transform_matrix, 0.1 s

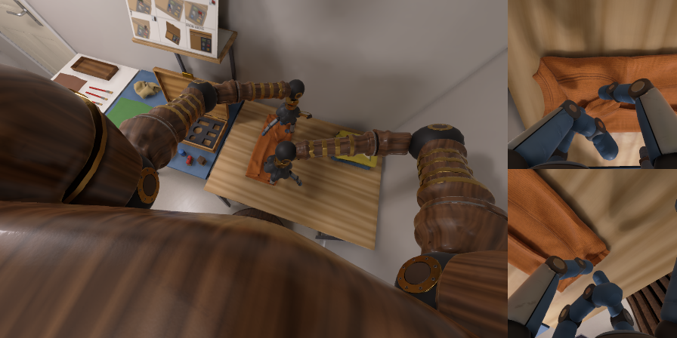R 400 10 86, 0 5 -100, -100 3 1, 7, tips 0 -12 177, 140 0 161, 0 15 179, 26 0 113. L 723 33 72, 0 0 -100, -73 -68 0, 36, tips 0 26 177, -26 0 114, 0 -29 178, -140 0 160. Base. Head 18 69. Camera 92 17 932, 34 11 -93, 31 -95 0
right matrix: -0.026 -1.000 -0.004 0.400 -0.998 0.026 0.054 0.010 -0.054 0.005 -0.999 0.086; gripper: 0.007; thumb: 0.000 -0.012 0.177; index: 0.140 0.000 0.161; middle: 0.000 0.015 0.179; ring: 0.026 0.000 0.113
left matrix: 0.680 -0.733 -0.004 0.723 -0.733 -0.680 0.004 0.033 -0.006 0.000 -1.000 0.072; gripper: 0.036; thumb: 0.000 0.026 0.177; index: -0.026 0.000 0.114; middle: 0.000 -0.029 0.178; ring: -0.140 0.000 0.160
base: 0.000 0.000 0.000
head: 0.319 1.197

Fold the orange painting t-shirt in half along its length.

right matrix: -0.026 -1.000 -0.002 0.399 -0.997 0.026 0.073 0.002 -0.073 0.004 -0.997 0.087; ring: 0.026 0.000 0.114
left matrix: 0.593 -0.805 -0.005 0.724 -0.805 -0.593 0.005 0.030 -0.007 0.001 -1.000 0.065; thumb: 0.000 0.027 0.177
